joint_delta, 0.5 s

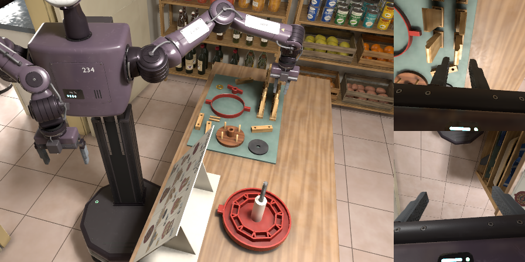R joints 152 13 -126 130 -37 36 -155, 321 -35 1097, 0 0 -100, 0 100 0, 110. L joints 64 135 -105 58 -69 33 1, -136 744 1020, 0 0 -100, 28 96 0, 33. Torso joints 783. Base. Camera 979 338 1856, -72 3 -70, 2 100 2

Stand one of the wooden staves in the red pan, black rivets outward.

R500499500499500500500500 L552489451500533473513500 B500500500
